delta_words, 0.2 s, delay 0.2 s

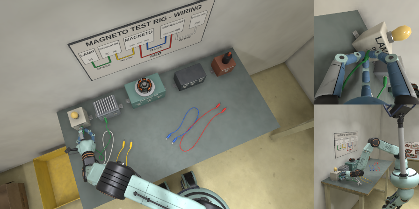R -387 1142 235, -36 36 86, 73 -47 50, 11, tips 0 -13 145, 12 7 145, -13 5 145. Base. Camera 2003, 1 95 32, 100 -1 0

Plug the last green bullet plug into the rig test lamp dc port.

R right 1 up 1 near 2 open 7t500496500i502502500m497503500 B500500500
